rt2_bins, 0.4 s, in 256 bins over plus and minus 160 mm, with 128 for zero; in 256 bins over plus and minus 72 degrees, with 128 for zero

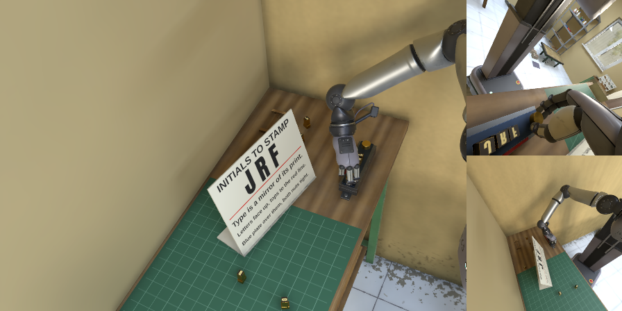R 298 -359 51, -1 0 -100, -19 98 0, 16, tips 13 26 104, 20 55 105, 6 53 105, -8 36 47. Base. Camera 325 428 1023, 22 -64 -74, -98 -18 -13

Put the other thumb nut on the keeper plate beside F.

0 126 126 128 128 127 64 252 127 129 128 128 127 128 128 128 128 128 129 127 128 128 128
